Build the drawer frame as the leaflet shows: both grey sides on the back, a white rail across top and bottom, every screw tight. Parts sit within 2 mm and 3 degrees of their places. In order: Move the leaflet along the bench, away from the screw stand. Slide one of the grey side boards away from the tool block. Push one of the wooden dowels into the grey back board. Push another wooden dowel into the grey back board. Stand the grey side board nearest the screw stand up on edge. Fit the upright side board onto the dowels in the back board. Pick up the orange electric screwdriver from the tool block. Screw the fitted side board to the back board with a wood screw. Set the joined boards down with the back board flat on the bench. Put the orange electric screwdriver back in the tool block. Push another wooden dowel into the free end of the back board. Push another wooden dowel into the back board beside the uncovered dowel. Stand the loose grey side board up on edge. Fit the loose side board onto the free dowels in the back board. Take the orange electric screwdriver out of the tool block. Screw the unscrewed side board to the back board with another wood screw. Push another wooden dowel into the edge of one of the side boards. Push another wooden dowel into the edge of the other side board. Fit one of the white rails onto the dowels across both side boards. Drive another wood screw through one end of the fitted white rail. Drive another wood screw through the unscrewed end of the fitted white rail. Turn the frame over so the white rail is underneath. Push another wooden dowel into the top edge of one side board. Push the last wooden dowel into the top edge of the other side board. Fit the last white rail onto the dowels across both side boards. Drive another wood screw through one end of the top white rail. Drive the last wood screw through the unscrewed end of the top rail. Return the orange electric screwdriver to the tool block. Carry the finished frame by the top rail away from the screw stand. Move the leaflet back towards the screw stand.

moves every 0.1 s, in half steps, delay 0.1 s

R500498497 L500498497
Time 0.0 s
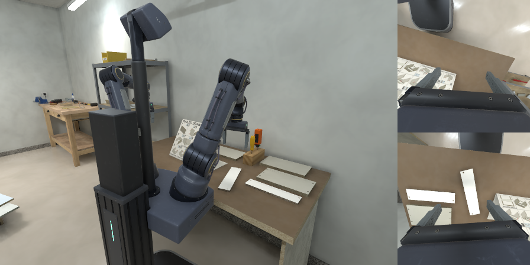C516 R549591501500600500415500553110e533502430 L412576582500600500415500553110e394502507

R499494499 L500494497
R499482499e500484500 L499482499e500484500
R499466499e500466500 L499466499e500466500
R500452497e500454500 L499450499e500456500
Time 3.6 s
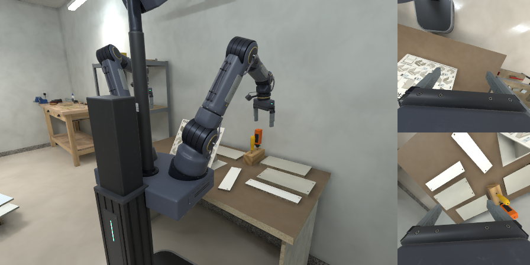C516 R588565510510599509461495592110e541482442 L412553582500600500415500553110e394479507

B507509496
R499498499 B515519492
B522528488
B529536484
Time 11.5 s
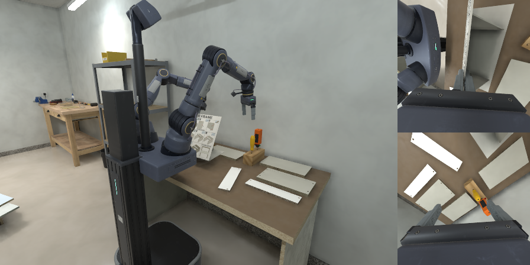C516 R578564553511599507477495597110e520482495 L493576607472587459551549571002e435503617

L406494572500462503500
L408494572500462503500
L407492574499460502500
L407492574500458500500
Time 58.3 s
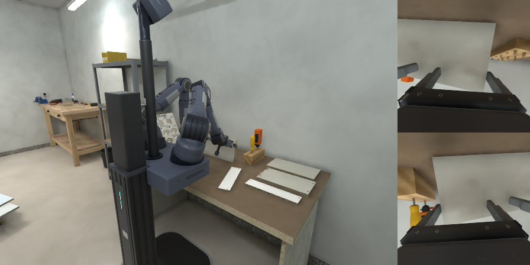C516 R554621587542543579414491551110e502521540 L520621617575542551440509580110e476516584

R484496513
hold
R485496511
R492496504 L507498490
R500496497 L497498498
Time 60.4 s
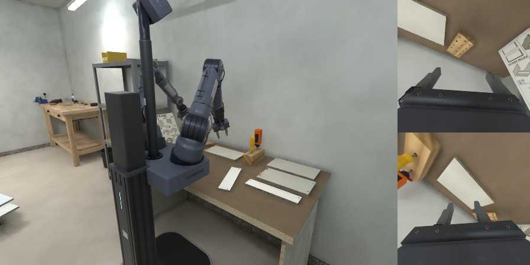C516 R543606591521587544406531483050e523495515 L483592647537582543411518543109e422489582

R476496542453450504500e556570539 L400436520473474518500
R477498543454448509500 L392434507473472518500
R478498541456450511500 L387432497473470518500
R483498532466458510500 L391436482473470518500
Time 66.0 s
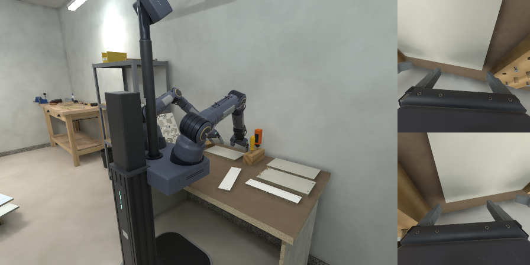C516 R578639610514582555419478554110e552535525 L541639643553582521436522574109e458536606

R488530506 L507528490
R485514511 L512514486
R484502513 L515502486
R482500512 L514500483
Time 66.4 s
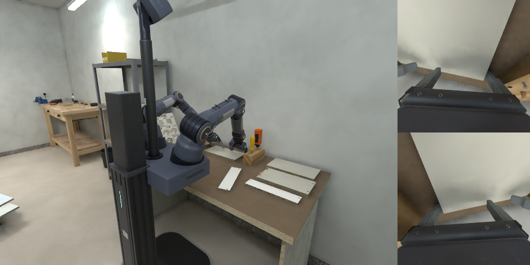C516 R576646612514582555419478554110e551541527 L542646642553582521437522574110e461542606

L515500481
R482498512
hold
hold
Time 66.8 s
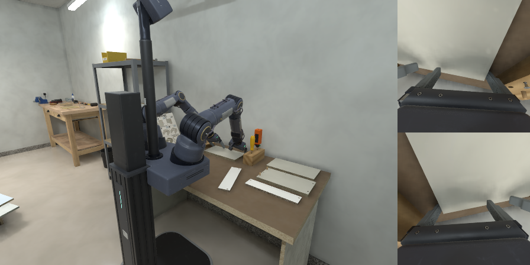C516 R576646612516583554419480555110e549541529 L543646642551583523435520573110e463541604

R477474508 L511474478
R475448504 L508450474
R471428499 L505428469
R466426493 L499426463
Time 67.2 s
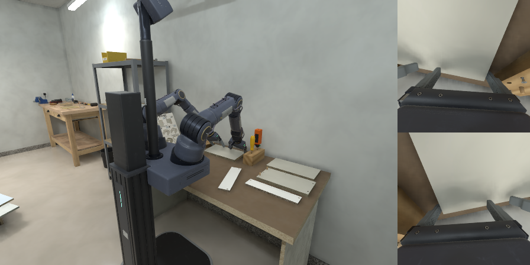C516 R576642612517583553419480556110e548536529 L542642642551583523435519573110e463536604

R460428487 L494426459
R455430483 L491430454
R452436478 L485436448
R448440473505496503500 L481440443
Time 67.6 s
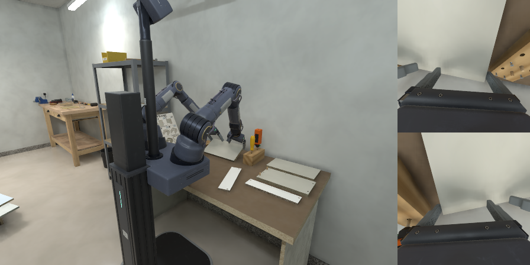C516 R572628607517583553419480556110e545522525 L538628637551583523435520573110e459522600

R446450469511496498500 L478450441501504491500
R444456468517496493500 L478458438509504484500
R443468470524494487500 L478470438516506477500
R447476475527494482500 L481478440521506473500e542468439
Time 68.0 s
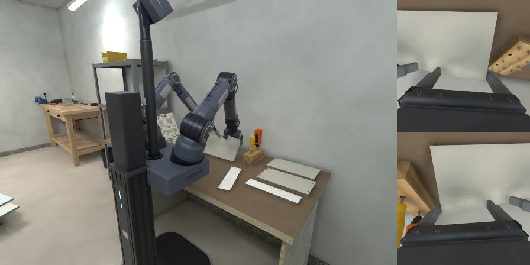C516 R564618598520580557418481555110e537508520 L531618628554580527436519574110e457508591

R447484475532494479500 L481484443522506472500e552486446
R448488476532494479500 L483488444523506470500e547504464
R448492476531494480500e459518535 L484494447525506471500e541522487
R452496478529494479500 L485498448524506473500
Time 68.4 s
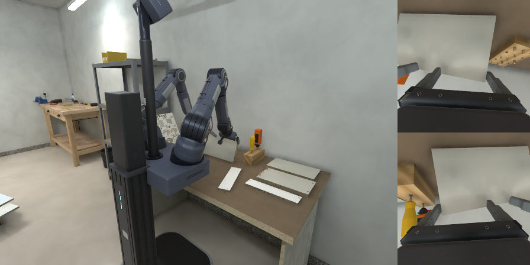C516 R557615590532563571415485551110e524505525 L523614620566563541438515577110e468503579

R453498479527492482500 L487498452520508475500
R459500486524492487500 L493500458514508480500
R470498498513492495500 L502500470506508487500
R478498507
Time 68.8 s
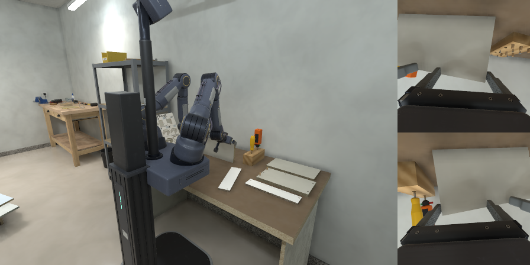C516 R552614584541543580414490550110e517511532 L518614614574544551440509579110e475510580

hold
L514498483
R483498510 L513498485
R490498503 L504498491
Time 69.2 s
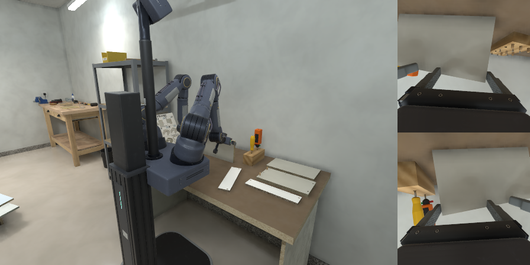C516 R551614583542542581414490549110e517512533 L517614613575542552440509579110e475511580

R498498496503492502500 L497498498
R507498490 L491500506
R511498484 L483498507
R499488467 L466486493
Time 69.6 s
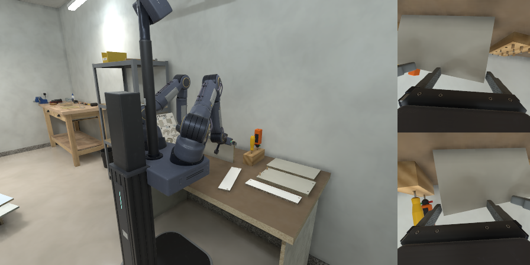C516 R552614582539541582412489547110e519512532 L516614614577542549442511581109e474512582

R482476453498498499460 L452472478497500500500
R472464453486492495460 L445458495491492506500e453444487
R470462467471486489460 L445452530481484513500e426416473
R472470498458478483500 L453452567469476520500e401408467
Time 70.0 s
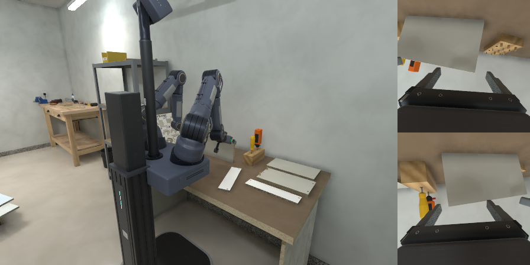C516 R548609574536546581410494544110e519506528 L506608613574546549439513578109e467505582

R478480524448472480500 L454454597461470524500e386420474
R482488539445470481460 L449454601461468524500
R482490539447468482466 L438452591463468525500
R484494533453468487500 L431454574467472523500
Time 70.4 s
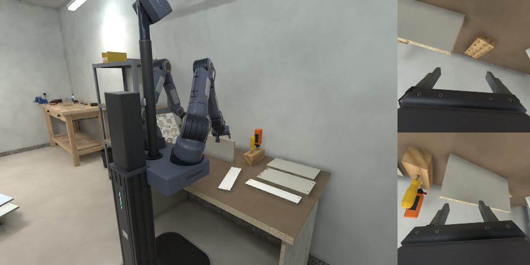C516 R544606579529568567404520522070e508493519 L496598632554569547422521559109e445489577

R488496528458470490500 L428454562475474519500
R488498528461470492500 L427454552477476518500
R485500531457464495500 L420450541475476519500
R483500535452458496500 L404440535472472519500
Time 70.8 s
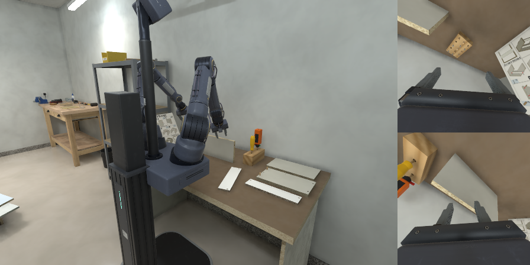C516 R541605586522584549405530491050e510491515 L481589645535584541410519539109e420488580

R482498539451452497500 L390432525469468520500
R480498539452448503500 L382430512469468520500
R481498538454448507500 L380434497472470519500
R482498536457450509500 L382438483473468518500
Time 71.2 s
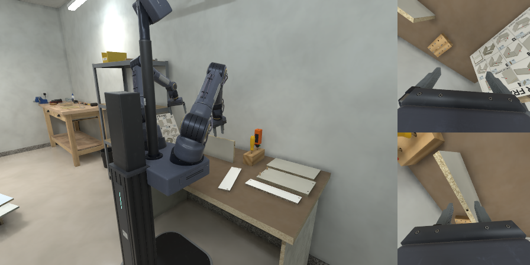C516 R537605596510597522416520450050e525499519 L457575651516595527402512515109e411486575

R485500528464456509500 L397450476477472516500
R489500519475468507500 L426466477482480512500
R493498510487482505500 L457482485490488508500
L482492490
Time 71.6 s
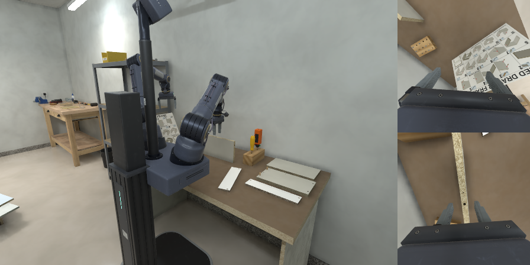C516 R534605602501600501433501425050e529513529 L438565647503599514400504496109e408483570

hold
hold
hold
hold
hold
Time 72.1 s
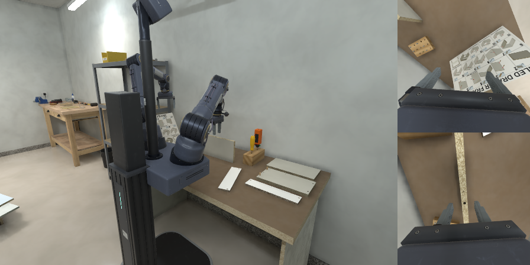C516 R534605602500600500434500425050e529515530 L437565646502599513400503495109e407483569

hold
hold
hold
R500520497
R499542494501500498490
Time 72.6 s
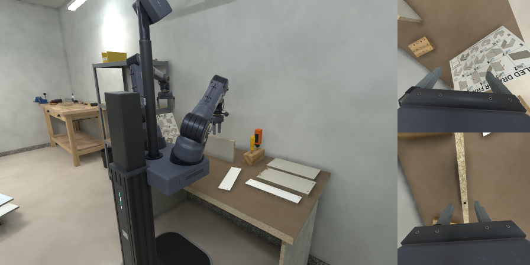C516 R534605602500600500434500425050e529515530 L437565646502599513400503495109e407483569

R499560494
R499566494502502501500
R501574496 L500498497
R500574497
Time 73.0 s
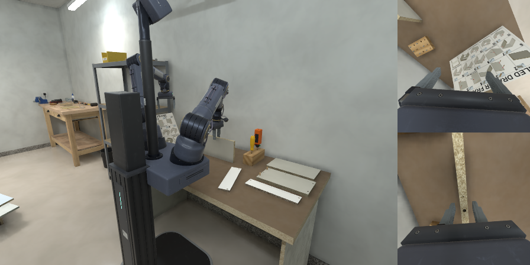C516 R534616601500600500434500425040e530520533 L437565646502599513400503495109e407483569

R498564499
R501546498
R502522497
hold
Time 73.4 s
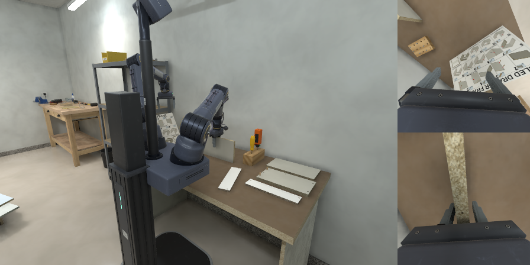C516 R534630601500600500434500425040e530527536 L437565647502599513400503495109e407483569

R500498497
R500498497500500500460
hold
hold
hold
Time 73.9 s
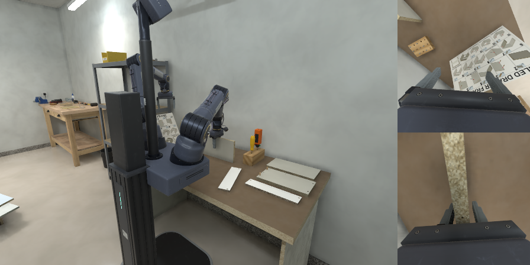C516 R534631601500600500434500425040e530528536 L437565646502599513400503495109e407483569

hold
hold
hold
hold
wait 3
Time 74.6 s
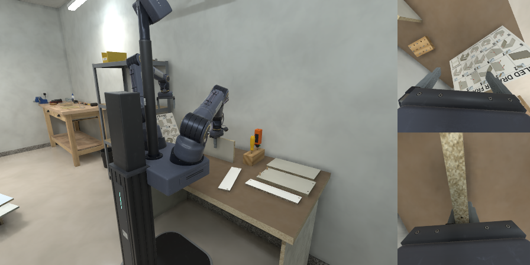C516 R534631601500600500434500425017e530528536 L437565646502599513400503495109e407483569

R501472498
R496446495
R481426482
R464422460
R446430440
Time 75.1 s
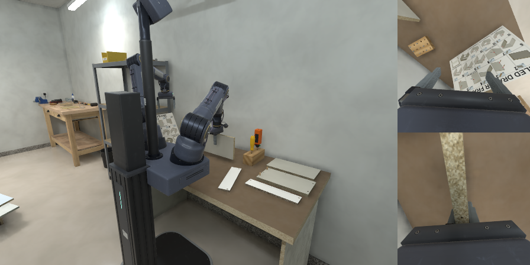C516 R532623600500600500433500425017e530521533 L438565647502599513400503495109e407483569

R436442428
R444460437
R462470456
R482484477
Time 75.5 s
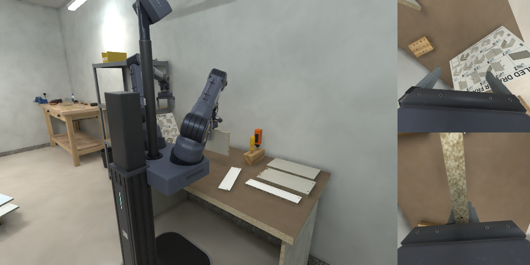C516 R521611587500600501433501425017e526505524 L437565646502599513400503495109e407483569

hold
hold
hold
hold
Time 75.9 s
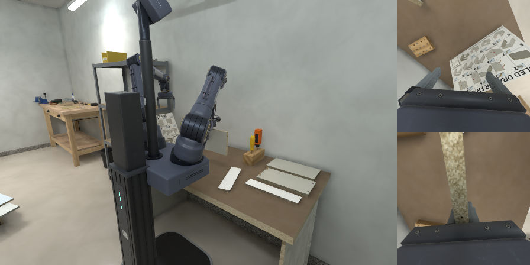C516 R518610585500600500434500425017e525503523 L437565647502599513400503495109e407483569

B501500494
B502499484
B503499472
B505498461
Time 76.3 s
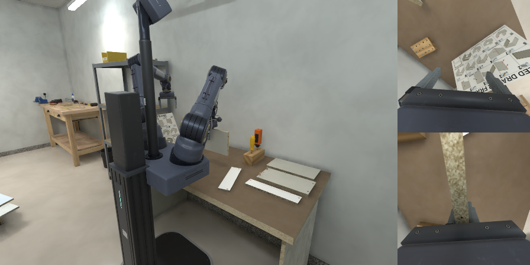C516 R522610583500600500431500427017e526503521 L442565647503599513400503498109e409483570

B506498450
B507497441
B508497434
B509497428
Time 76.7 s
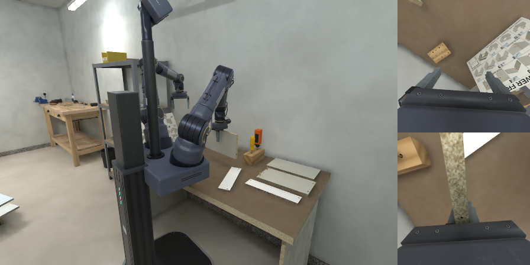C516 R538610572500600500421500439017e532503511 L470565648505599513401503513109e424483576

B509496424
B510496419
B510496421
B510496419
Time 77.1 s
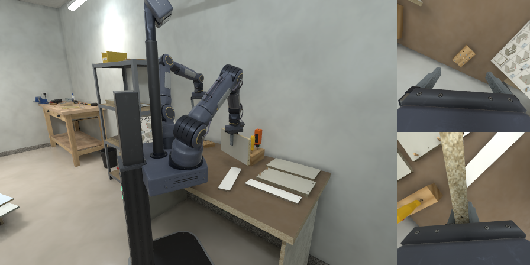C516 R559610552500600500409500458017e540503494 L510565641507599511406503535109e448483581

B509496423
B508497428
B507497435
L496498498500500500500 B507497441
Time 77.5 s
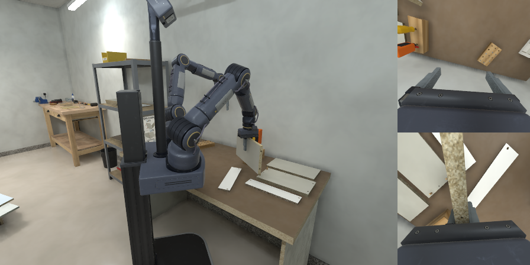C516 R574610528500600500402500479017e543503476 L546565625509599510416503555109e473483581

B506498451
B505499462
B503499474
B502499485
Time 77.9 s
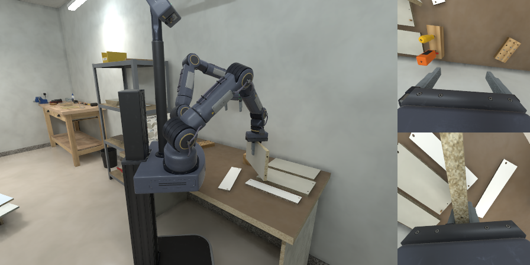C516 R581610512500600500400500493017e543503463 L566565612510599508425502566109e489483578

hold
hold
hold
R502490502509506492500 L505474485500500500460
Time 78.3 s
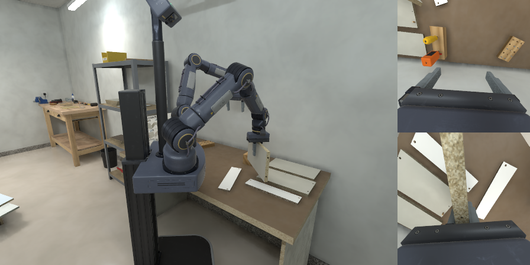C516 R582610510500600500400500494017e542503461 L568565611511599508426503567109e492483577

R507482507522514484500 L513444467498500502460
R512474512534520474500 L522414450497500505460
R517470517541526468500 L529400436495500505460
R520466523547528467500 L539400422495500505460
